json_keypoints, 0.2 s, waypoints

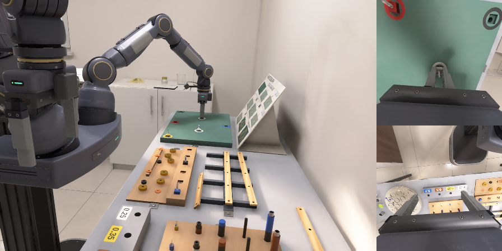R 268 -420 255, 0 0 -100, 0 100 0, 110. L 440 564 43, 0 0 -100, -2 100 0, 15. Base. Camera 538 -801 430, -12 94 -31, 99 13 4
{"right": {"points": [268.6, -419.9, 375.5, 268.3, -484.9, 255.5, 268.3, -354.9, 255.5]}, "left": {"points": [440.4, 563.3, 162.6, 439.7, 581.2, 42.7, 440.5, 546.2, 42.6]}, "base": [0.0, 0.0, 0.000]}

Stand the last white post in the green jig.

{"right": {"points": [268.4, -419.7, 375.6, 268.3, -484.7, 255.5, 268.3, -354.7, 255.6]}, "left": {"points": [440.3, 563.4, 158.7, 439.7, 573.9, 38.8, 440.1, 553.9, 38.7]}}
